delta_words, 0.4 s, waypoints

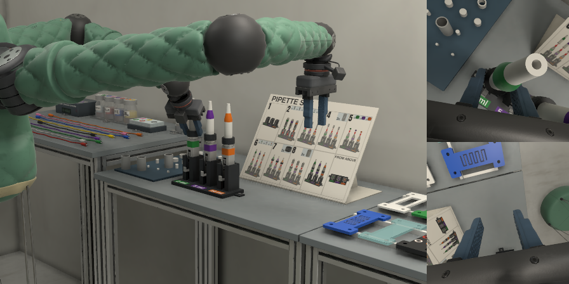R 260 319 1777, 0 100 0, -71 0 -70, 46. L -65 421 2184, 23 82 53, 92 0 -40, 37. Camera 591, 0 20 98, 100 0 0

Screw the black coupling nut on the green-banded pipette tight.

R left 1 up 1 tipaway 0 L left 1 up 1 tipaway 0 close 6
